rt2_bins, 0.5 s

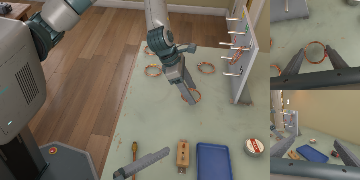R 643 -87 180, 59 80 -7, 80 -59 -6, 128. L 600 329 34, 51 9 -85, 17 -99 0, 72. Camera 638 -363 685, -26 68 -69, 94 35 0

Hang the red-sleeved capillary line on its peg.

0 128 128 128 128 128 128 0 126 215 157 139 65 127 119
